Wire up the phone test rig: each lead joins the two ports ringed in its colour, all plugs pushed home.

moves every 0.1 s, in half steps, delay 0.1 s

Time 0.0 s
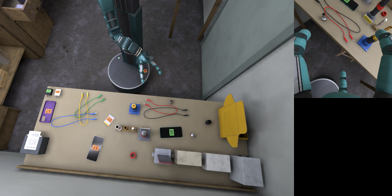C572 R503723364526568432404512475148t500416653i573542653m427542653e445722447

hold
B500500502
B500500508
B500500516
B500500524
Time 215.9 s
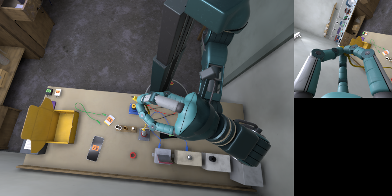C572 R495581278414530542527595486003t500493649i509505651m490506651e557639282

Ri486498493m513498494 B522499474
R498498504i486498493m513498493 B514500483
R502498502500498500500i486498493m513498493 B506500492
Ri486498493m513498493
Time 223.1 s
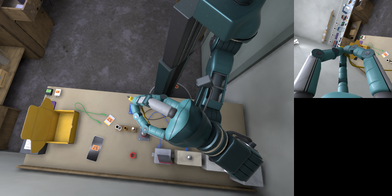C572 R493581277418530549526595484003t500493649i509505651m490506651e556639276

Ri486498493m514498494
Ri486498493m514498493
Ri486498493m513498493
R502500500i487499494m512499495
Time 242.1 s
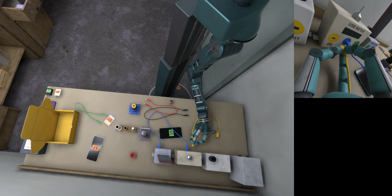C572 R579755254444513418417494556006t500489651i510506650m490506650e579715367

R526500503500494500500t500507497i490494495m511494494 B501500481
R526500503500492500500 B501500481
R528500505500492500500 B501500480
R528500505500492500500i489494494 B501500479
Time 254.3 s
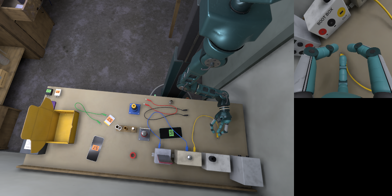C572 R619749271485563424478573565025t500479652i518510652m482510652e562715347

R525498521503506466500
R525504521503504472500
R523508521501502478500
R514516514500502488500
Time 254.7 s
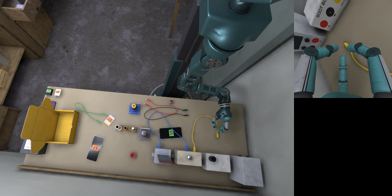C572 R625749276498567426497574567025t500479652i518510652m482510652e562715347

R506522504
R500516500
hold
hold
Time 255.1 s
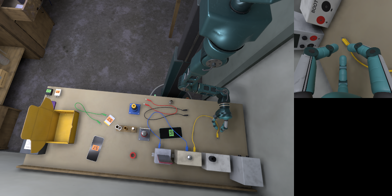C572 R626752277500567425500575567025t500479652i518510652m482510652e563716346

hold
R500506492502498500500
R499514484500494500500
R499524474500490500500
R497530468500488500500
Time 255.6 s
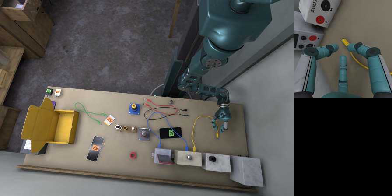C572 R626754276501567426499574567025t500479652i518510652m482510652e562716346

R497528470500488500500
R497524476500490500500
R500520486
R500518494
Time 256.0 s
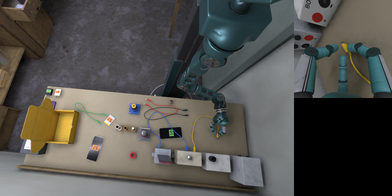C572 R626760269507567426493574567025t500479652i518510652m482510652e562715348

R502516496
R500514496
R500508498
Ri501501501
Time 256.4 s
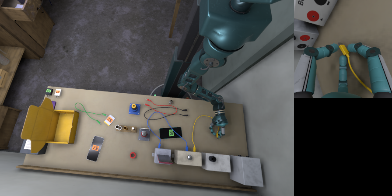C572 R626763268508567426493574567025t500479652i517510652m482510652e563716348

Rm499501501
hold
Rt500502500i499499501m501500501
Rt500508500i494496500m506497500
Rt500502500i499499500m501499500
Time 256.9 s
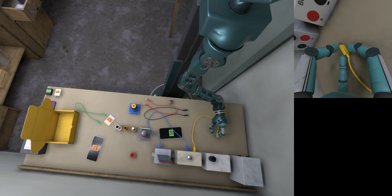C572 R626763268508567426493574566022t500480652i516509652m483510652e563716348

Rt500504498i494497497m506497497
Rt500506497i492495496m508495496
hold
Rt500504499
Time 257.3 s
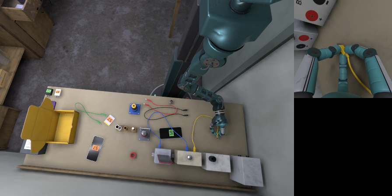C572 R626764268508567426493574567008t500487650i510506650m489506650e563716348

hold
Rt500501500
R500494500
R500486500
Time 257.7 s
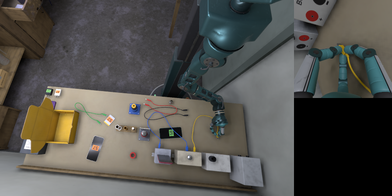C572 R626764268508567426493574567007t500489650i510506651m489506650e563716348

R500478500
R500472500
R500472500
R500476500
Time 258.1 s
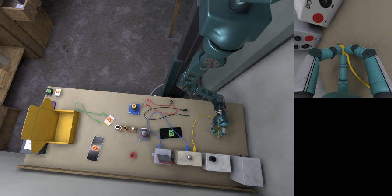C572 R626759268508567426493574567007t500489650i510506651m489506650e562715348

R500488500
hold
Ri494497497
Ri494497497
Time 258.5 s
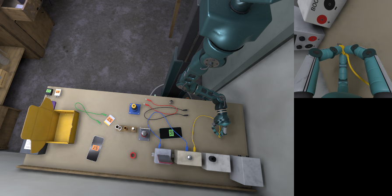C572 R626756268508567426493574567007t500489650i510506651m489506650e561715348

Rt500503498i492496496m508496496
R496498498500500504500t500508496i486493492m514493492
R490494494498500510500t500511494i482491488m518490489
R484492491497502518500t500509495i482490488
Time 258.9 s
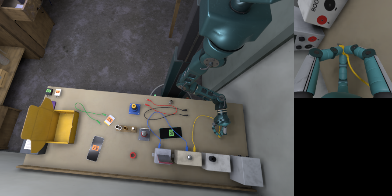C572 R625756268506567426492574567004t500491649i510506650m490506650e561715348

R482490491495502524500t500507496i482491488m518491489
R482490489495500532500i482491488m518491488
R480490489495498536500i482491488m518491488
R482490491495498538500i482491488m518491488
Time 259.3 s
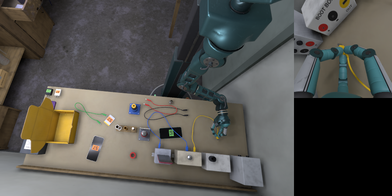C572 R621754265492564424477573564003t500492648i509505650m490506650e562715348

R484492491495498538500i481491488m518491488
R484492491495498538500i481491488m518491488
R484492491497500538500i481491488m519492488
R486494492497500538500t500506497i481491488m519492488
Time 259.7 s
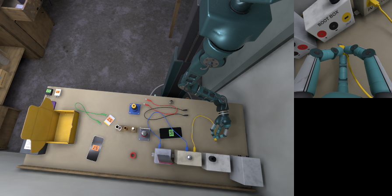C572 R617752263476557421456566561003t500492648i509505650m490506650e564716347

R486494492497498538500i481492488m519492488
R486494492497498536500i481492488m519492488
R486494492497500536500i481492488m519492488
R486494490499500538500i481492488m519492488
